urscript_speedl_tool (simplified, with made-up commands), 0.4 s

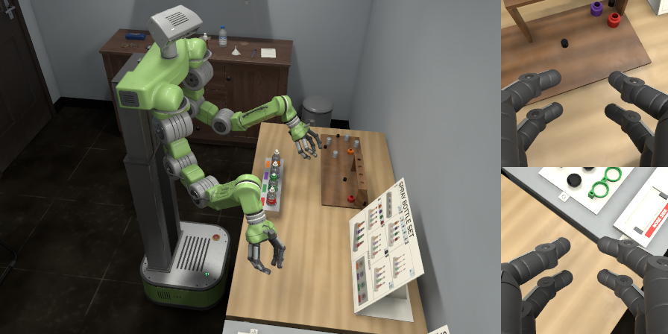R 82 1053 770, 30 82 -49, -85 -1 -53, 25, tips 18 -20 147, 18 20 147, -18 21 147, -18 -21 146. L 299 1104 1412, 60 74 -30, -46 2 -89, 44, tips 18 30 146, 18 -30 146, -18 -30 146, -18 29 146. Base. Camera 1254, 1 65 76, 100 -2 0

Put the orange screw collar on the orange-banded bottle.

right: speedl(in_tool([0.000, 0.000, 0.000, 0.00, 0.00, 0.00]), a=5)
right: rq_move(205)
right: set_thumb([0.000, 0.000, 0.000])
right: set_index([0.000, 0.000, 0.000])
right: set_middle([0.000, 0.000, 0.000])
right: set_ring([0.000, 0.000, 0.000])
left: speedl(in_tool([0.042, -0.223, 0.110, 0.38, 0.07, -0.39]), a=5)
left: rq_move(166)
left: set_thumb([0.000, 0.000, 0.000])
left: set_index([0.000, 0.000, 0.000])
left: set_middle([0.000, 0.000, 0.000])
left: set_ring([0.000, 0.000, 0.000])
set_base([0.000, 0.000, 0.000])
